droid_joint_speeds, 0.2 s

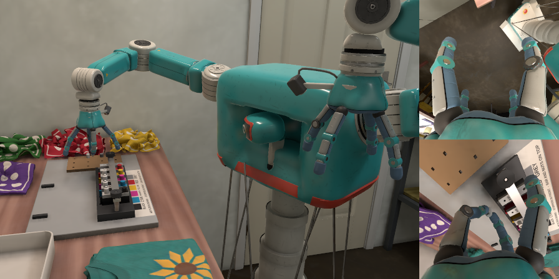R joints 76 93 -77 111 -81 79 137, 408 -438 110, 0 -1 -100, 24 97 -1, 6, tips 0 -10 122, 76 0 121, 0 9 123, -76 0 121. L joints 100 94 -61 124 -57 104 -32, 316 332 301, 1 1 -100, 0 -100 -1, 126, tips 0 73 123, 73 0 123, 0 -73 123, -73 0 123. Torso joints 380. Base. Camera 817 598 488, -62 -73 -30, -77 64 3

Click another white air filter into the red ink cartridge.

[0.17, -0.32, -0.06, 0.38, -0.12, 0.00, 0.72, 1.00, 0.000, 0.000, 0.000, 0.000, 0.000, 0.000, 0.000, 0.000, 0.000, 0.000, 0.000, 0.000, 0.00, 0.00, 0.00, 0.01, 0.00, -0.01, 0.01, 0.00, 0.000, 0.000, 0.000, 0.000, 0.000, 0.000, 0.000, 0.000, 0.000, 0.000, 0.000, 0.000, 0.003, 0.000, 0.000, 0.00]
